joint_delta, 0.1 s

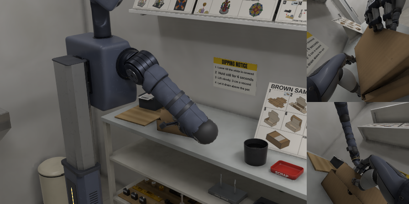R joints 23 47 -72 108 48 19 -10, 413 -3 108, 42 70 -58, 30 50 81, 20, tips 16 29 124, 22 62 124, 4 65 125, -13 59 122, -28 61 109. L joints 80 33 -124 83 -8 11 84, 546 61 42, 9 -23 -97, -36 90 -24, 96, tips 14 13 123, 20 -99 126, 4 -106 125, -12 -107 122, -28 -104 102. Torso joints 841. Base. Camera -806 -1396 878, 58 73 -36, 77 -63 -4

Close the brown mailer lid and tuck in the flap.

R502493494485495506503502t499499500i500502501m500500500r500500500l500500500 L498500501502499500498500t503500500i501499499m500500499r500500500l500500501 B500500500
